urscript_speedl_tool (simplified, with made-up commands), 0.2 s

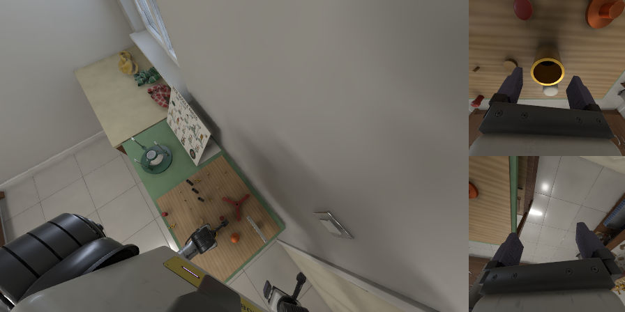R 172 757 -269, 0 100 0, 89 0 -46, 94. L -121 861 -76, 0 100 0, 45 0 -89, 78. Base. Head 27 68. Camera 959, 0 93 38, 100 0 0

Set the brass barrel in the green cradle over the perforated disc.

right: speedl(in_tool([0.000, 0.000, 0.000, 0.00, 0.00, 0.00]), a=5)
right: rq_move(0)
left: speedl(in_tool([0.016, 0.004, 0.091, 0.00, 0.00, 0.00]), a=5)
left: rq_move(43)
set_base([0.000, 0.000, 0.00])
set_head([0.00, 0.00])
